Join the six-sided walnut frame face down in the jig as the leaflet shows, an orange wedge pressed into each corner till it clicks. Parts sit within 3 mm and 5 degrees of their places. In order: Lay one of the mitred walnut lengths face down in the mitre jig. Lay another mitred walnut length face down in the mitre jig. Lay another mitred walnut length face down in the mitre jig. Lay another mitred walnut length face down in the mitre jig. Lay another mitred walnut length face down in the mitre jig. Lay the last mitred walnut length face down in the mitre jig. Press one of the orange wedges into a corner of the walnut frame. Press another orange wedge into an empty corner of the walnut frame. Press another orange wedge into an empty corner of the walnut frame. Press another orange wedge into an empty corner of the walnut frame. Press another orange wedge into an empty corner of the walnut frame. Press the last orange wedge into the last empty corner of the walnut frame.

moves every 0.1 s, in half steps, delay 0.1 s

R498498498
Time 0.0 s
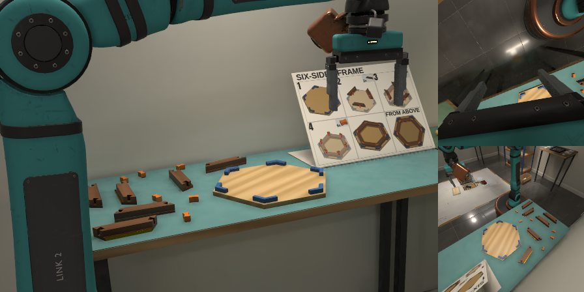C515 R562545469500600500400500491110

E491509
E470533
E438568
E407603
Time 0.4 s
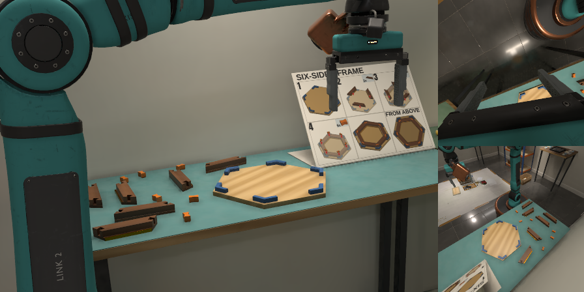C515 R562545469500600500400500491110

E384628
E374639
E380632
E400610
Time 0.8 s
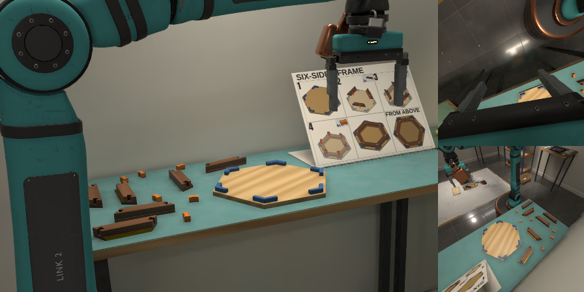C515 R562545469500600500400500491110

E432574
hold
hold
hold
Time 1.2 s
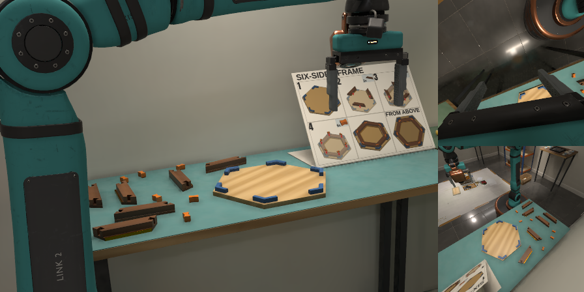C515 R562545469500600500400500491110

hold
hold
hold
R479504508500498500460
R460514523500498500460
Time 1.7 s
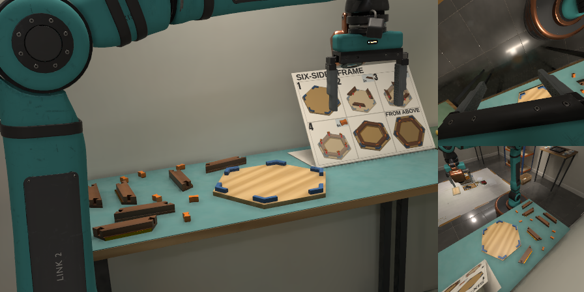C515 R562545469500600500400500491110

R432526540500496500460
R410536556500494500500
R393544566502494500500
R382546572502494500500
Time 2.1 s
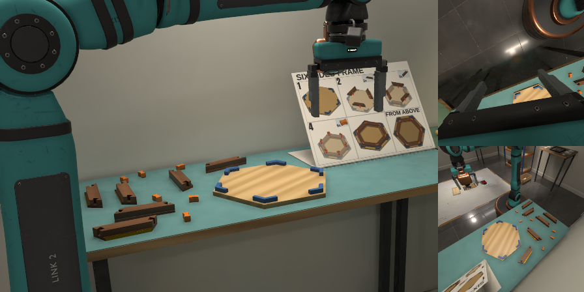C515 R550550477500600499401500488104

R377550574502494500460
R376550578502492500468
R375552579502492500500
R374550577502492500500
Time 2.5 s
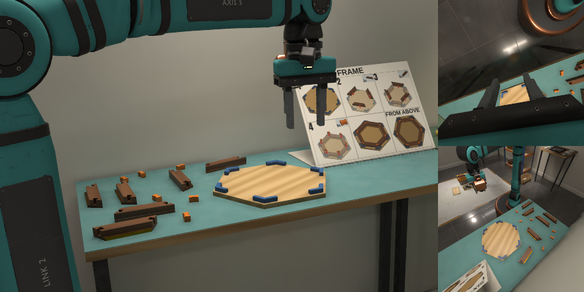C515 R535557487500600499401500485050

R373550578502492500500
R374552577502492500500
R373552578502492502500
R374552579502492502500
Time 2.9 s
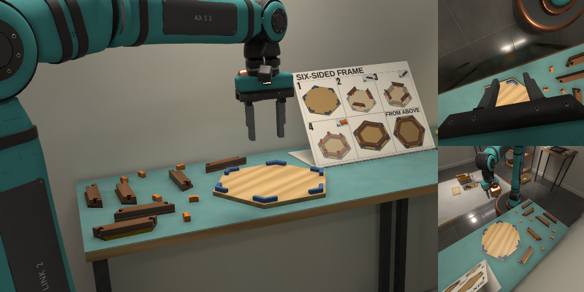C515 R514566500501600500402501481050

R375552580502492502500
R374552578
R375552579502492500500
R374552578
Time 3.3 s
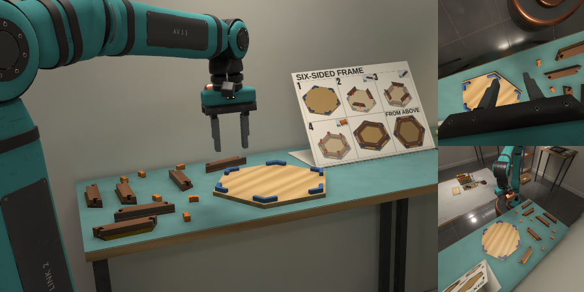C515 R498573511501600499402500478050

R375552580502492500500
R374552578501492502500
R373552579501492502500
R374552579501492502500
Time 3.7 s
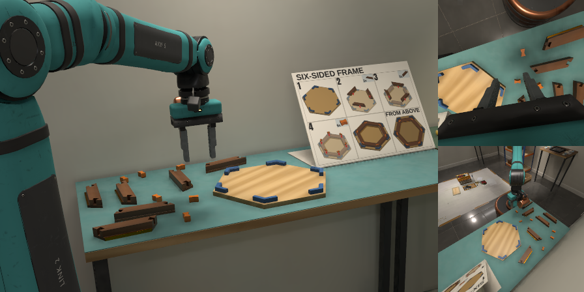C515 R480581523501600500403501474050

R374550580501492502500
R376552579501492502500
R374552580502492501500
R375552581502492501500
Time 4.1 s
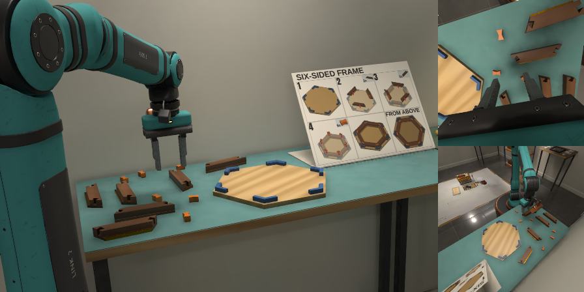C515 R461589535500600500405500470050

R373548581
R375542579501494503500
R384542575501494503500
R394542567501494503500
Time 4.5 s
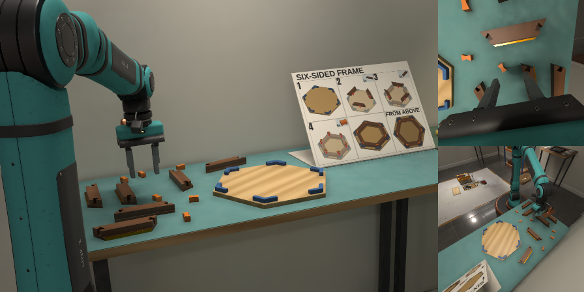C515 R443596547501600500406501467050

R415538553
R437532539500496500500
R461518524
hold
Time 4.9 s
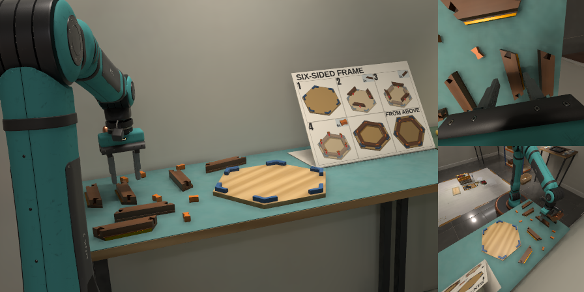C515 R430602554501600500407500464050

hold
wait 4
R501498498
R501496496
hold
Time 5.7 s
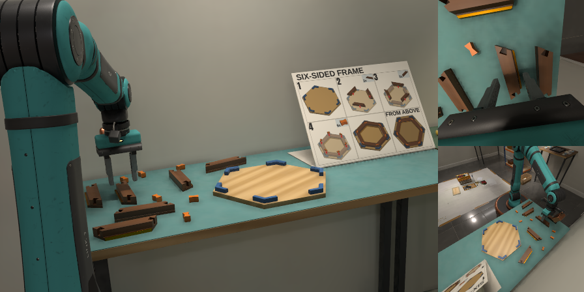C515 R428603556501600500407500464050

hold
hold
hold
R502516501
R502532501
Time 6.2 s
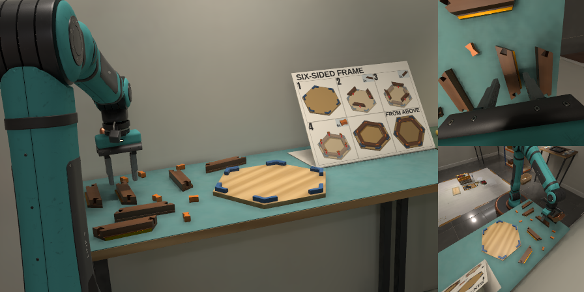C515 R429603556501600500407500464050

R502544501
R502542501
R501528498
hold
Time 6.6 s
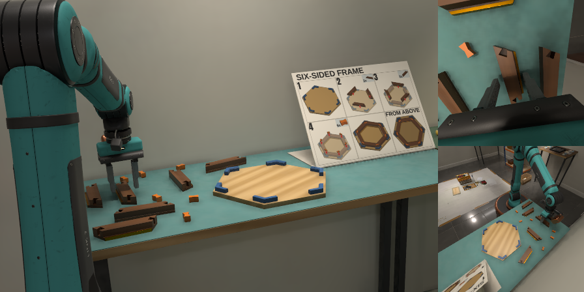C515 R429609556501600500407500464050

R501504498
R501500498502500501491
hold
R500500500
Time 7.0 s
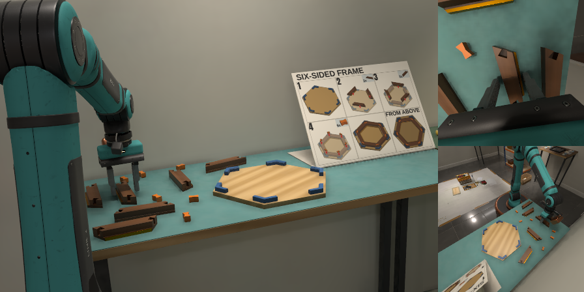C515 R429610556500600500407500464050

hold
hold
hold
R499498497500500500460
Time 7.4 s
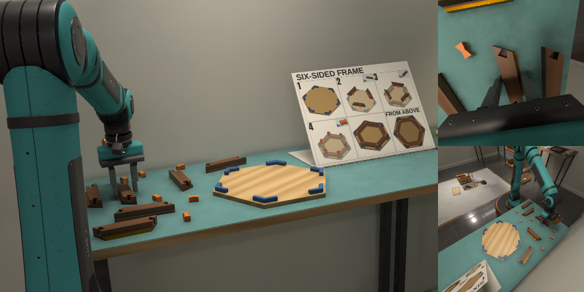C515 R429610556500600500407500464041

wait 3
R501498498
hold
hold
R501476498
R503454499
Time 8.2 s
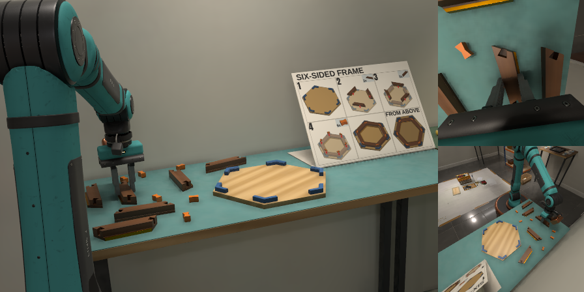C515 R429610556500600500407500464029

R520428503500498500500
R545420507500494500500
R578434515500490500500
R605458522500488500500
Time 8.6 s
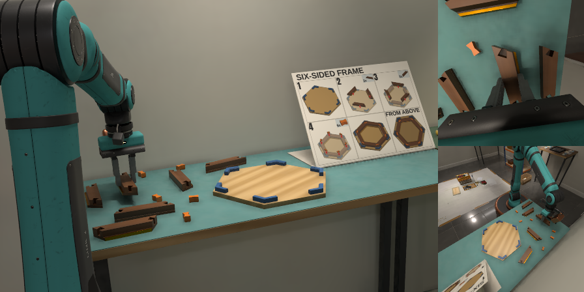C515 R432601557500600500407500463029

R627480527500486500500
R640492530500484500500
R646496531500482500500
R649496531501482498500
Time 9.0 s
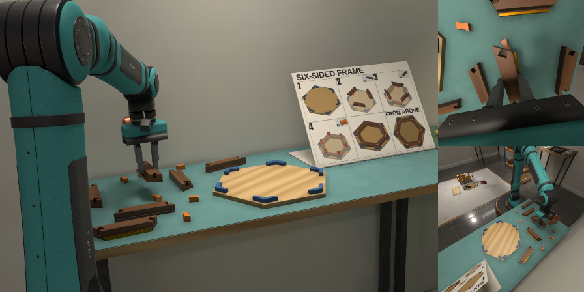C515 R448598560499600500410499457029

R648496530499482497500
R649498530499484497500
R649498529499484497500
R649498531501484498500
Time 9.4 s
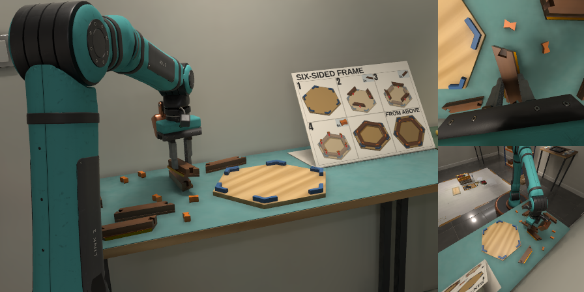C515 R470597565499600500414499449029

R650498532501482498500
R650498531501482498500
R648496531501482498500
R648498530501482498500
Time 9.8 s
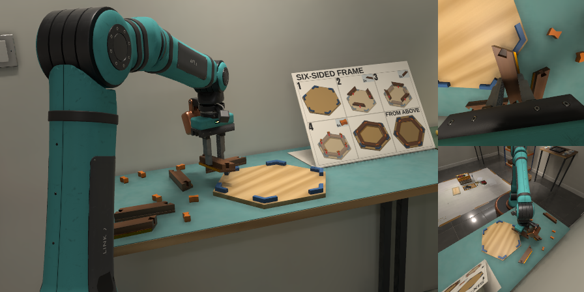C515 R492597570499600500419500441029

R648496530500482497500
R649498531498482499500
R648498532498484499500
R645498531500484500500
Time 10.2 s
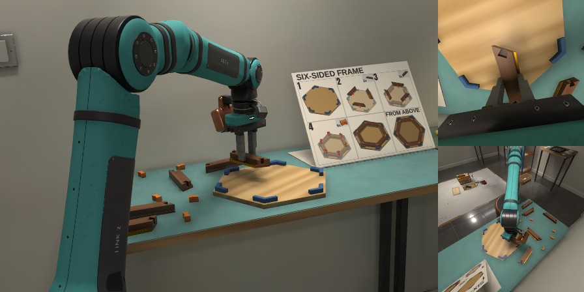C515 R514597575500600500425500434029

R637502528501484499500
R622504525501486499500
R599510519501488499500
R572514514
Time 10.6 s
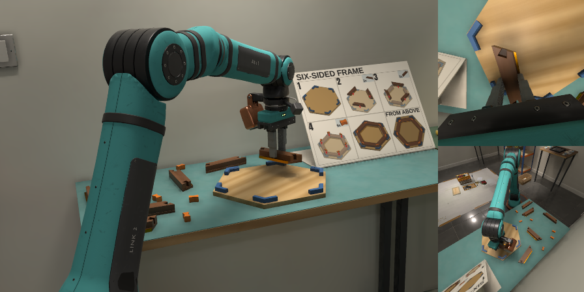C515 R535598580499600500431500428029

R542512507
R521506502
hold
hold
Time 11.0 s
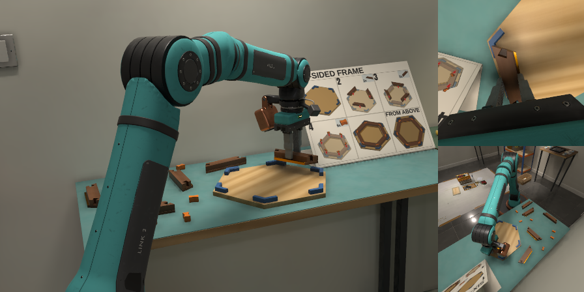C515 R545600582500600500433500426029

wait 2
R499496499500498500500
R499498499
R499502499
R497506497
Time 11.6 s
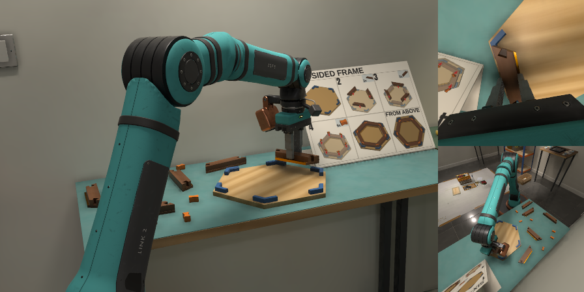C515 R545600582500600500433500426029

R497510497
R497512497
R496512498
R496514498
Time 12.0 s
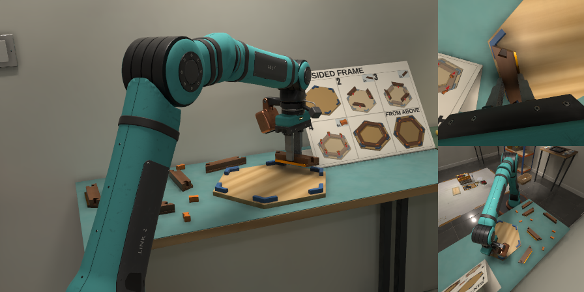C515 R545602582500600500433500425029

R496514498
R499514499
R499512499
R499512499
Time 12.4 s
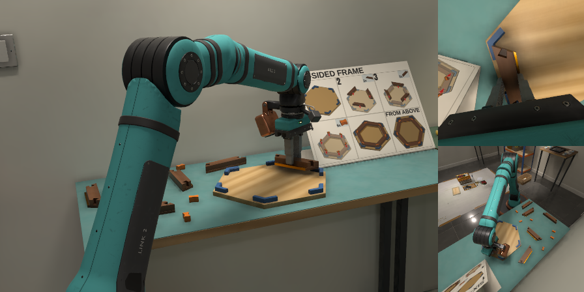C515 R545605582500600500433500425029

R499512499
R499510499
R499508499
R499504499500500500514
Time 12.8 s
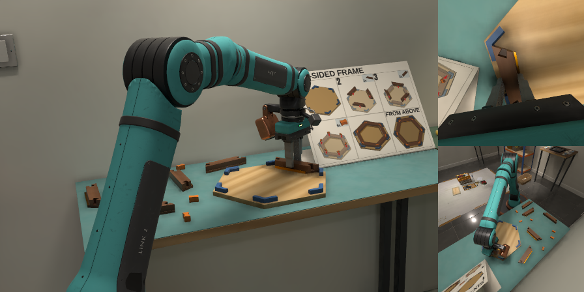C515 R545607582500600500433500425029

R499500499500500500513
hold
hold
hold
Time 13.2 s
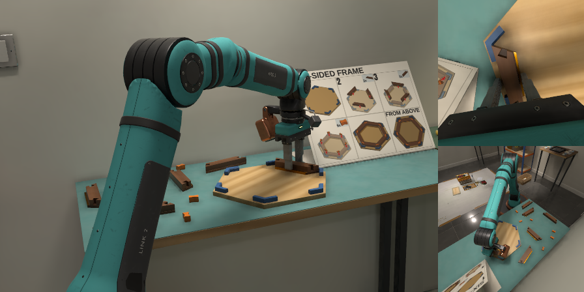C515 R545608582500600500433500425042

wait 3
R497496497
hold
hold
R497474497
R495454497500500500508
R476436497501502499500
R453434496500506500500
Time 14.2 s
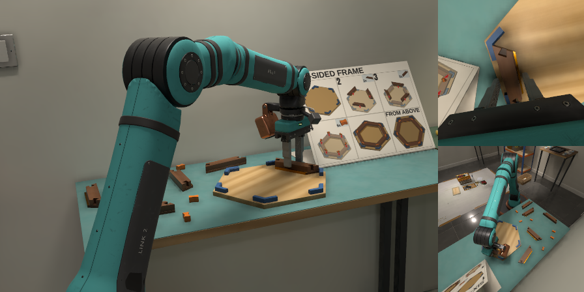C515 R544604582500600500433500425050

R422450494500512500500
R397468491500518500500
R374486489500522500500
R363492489500524500500
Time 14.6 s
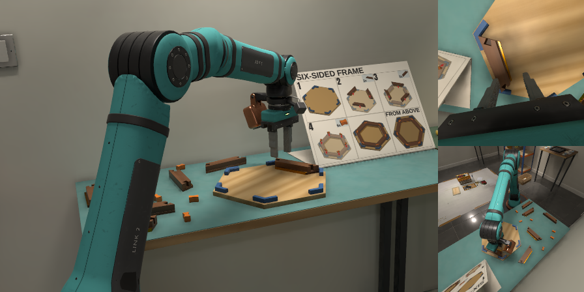C515 R533598581500600500429500430050

R355496489500526500500
R355496488500526500500
R353498488500526500500
R353496486500526500500
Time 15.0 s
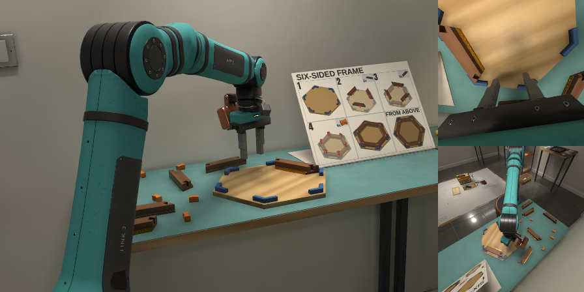C515 R513597580500600500420500440050

R353496487500526500500
R354496487502524501500
R354498488502524501500
R354500488502524501500
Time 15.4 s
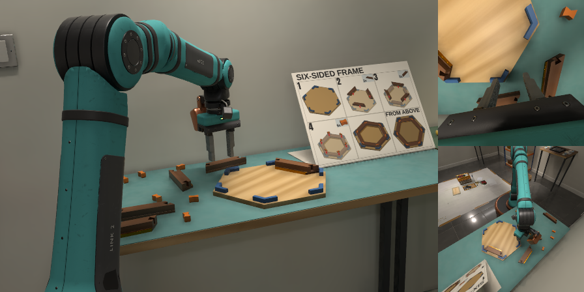C515 R491597578501600500413501451050

R363512489499524502500
R376524489499522502500
R402530492499518502500
R427528492
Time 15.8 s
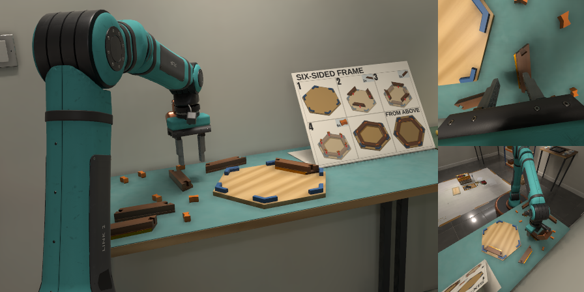C515 R471600577500600500408500461050

R455516495502508501500
hold
hold
hold
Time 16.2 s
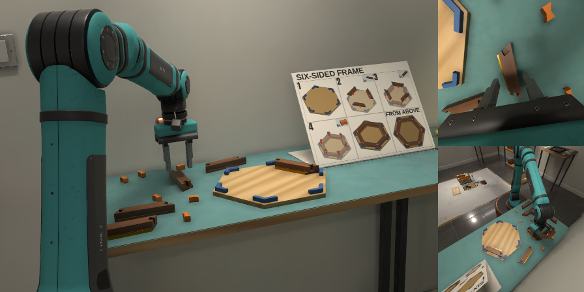C515 R464603576500600500406500466050

hold
R500516500
R500532500
R500544500
R500542500
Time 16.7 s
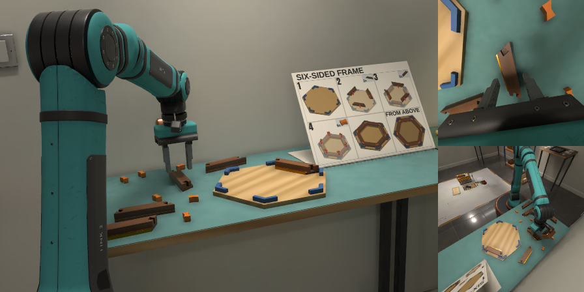C515 R464604576500600500406500466050

R499528497
hold
R499504497
R499500497500500500491
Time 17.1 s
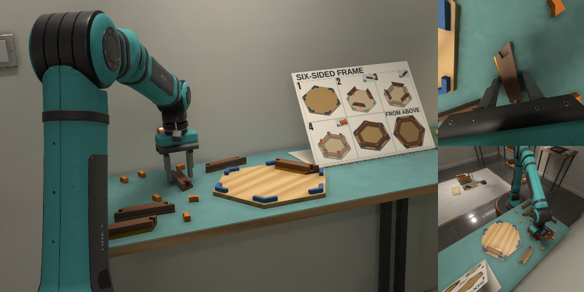C515 R464610576500600500406500466050

hold
R500500500
hold
R500498500500500500460
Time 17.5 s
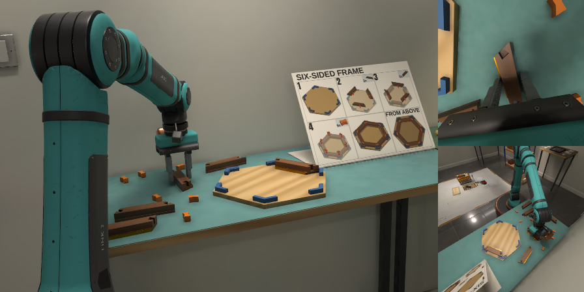C515 R464610576500600500406500466041

R499498497
hold
hold
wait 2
R498476499
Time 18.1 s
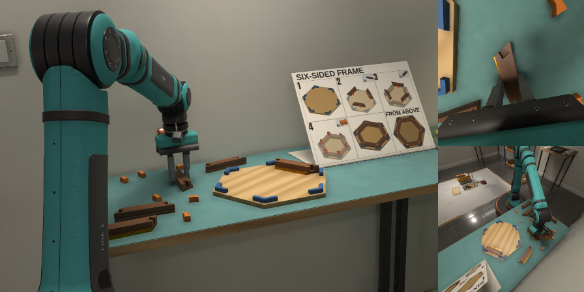C515 R464610577500600500406500466029

R501454498
R515428495500506500500
R532418488500514500500
R555432484500526500500
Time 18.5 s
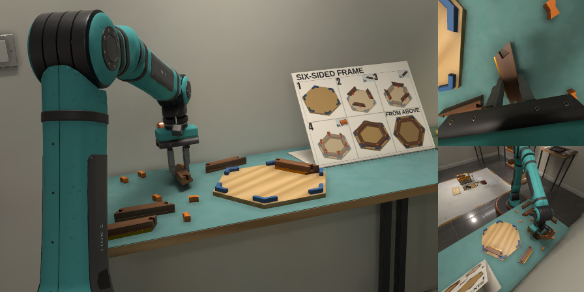C515 R465604576500600500406500467029

R575456477500534500500
R589478475500540500500
R598490471500544500500
R602494469500546498500
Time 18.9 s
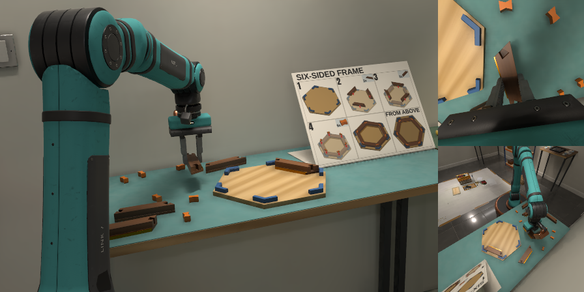C515 R476598573499600500401499483029

R603496468500548498500
R599500470500546498500
R588506473500540498500
R569512479500532498500
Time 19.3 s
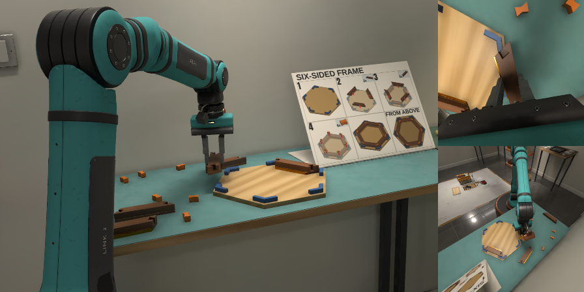C515 R491598569499600500400499507029

R551514485500524498500
R529512490
R515506493500508500500
hold
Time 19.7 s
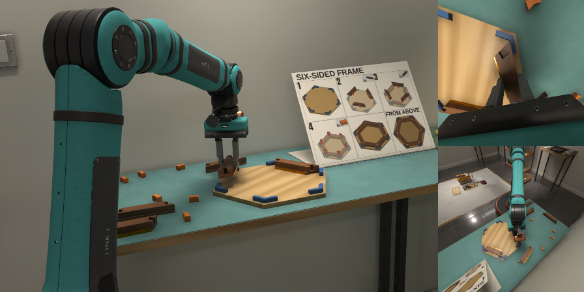C515 R499600567500600500402500520029

hold
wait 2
R498500498
R500506498
R500510498
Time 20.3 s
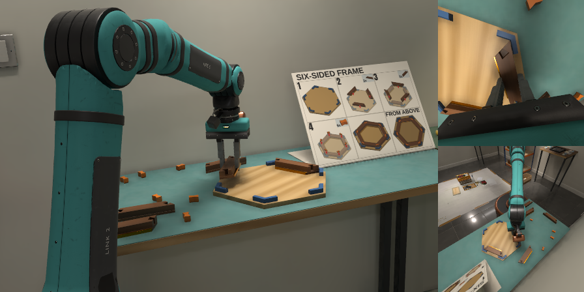C515 R499600567500600500402500521029

R500514498
R500514498
R500514498
R500512498
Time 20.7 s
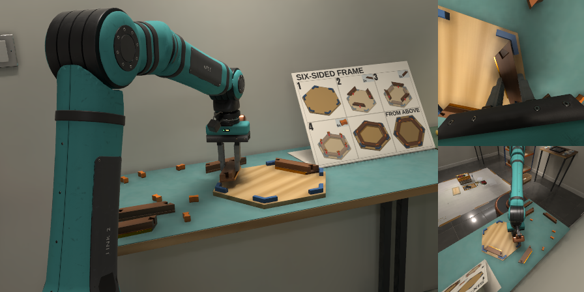C515 R499603567500600500402500521029

R498512498
R498512498
R498514498
R498514498
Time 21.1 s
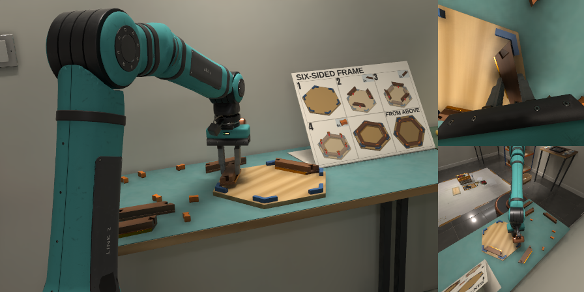C515 R499605567500600500402500521029

R498512498
R498508498
R498504498500500500514
R498500498500500500513
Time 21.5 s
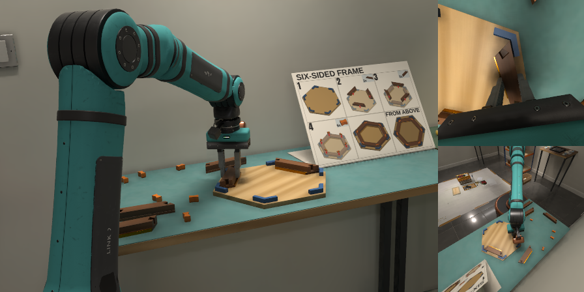C515 R499607567500600500402500521029

hold
hold
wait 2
R500476498
R495456497500500500508
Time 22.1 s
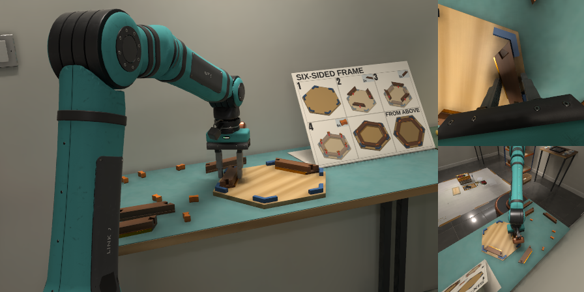C515 R499608567500600500402500521042

R476438495500496500500
R449436490500492500500
R411450486500486500500
R382468481500480500500
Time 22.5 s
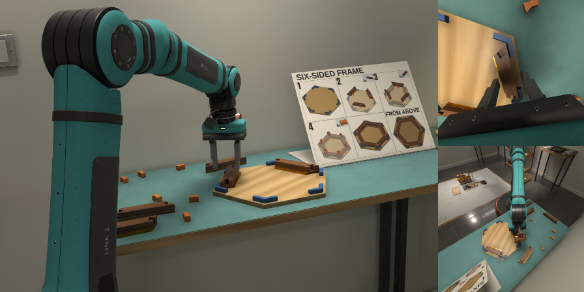C515 R496600567500600500402500519050

R360486478500476500500
R346492475500474500500
R340496475500472500500
R335496474500472500500
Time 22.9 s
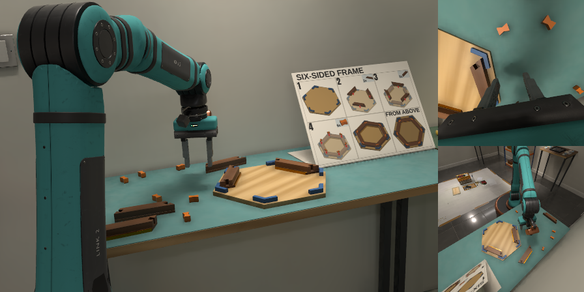C515 R476597564500600500400500507050

R335498474500472500500
R334498472500472502500
R335498474500472502500
R333498472500472502500
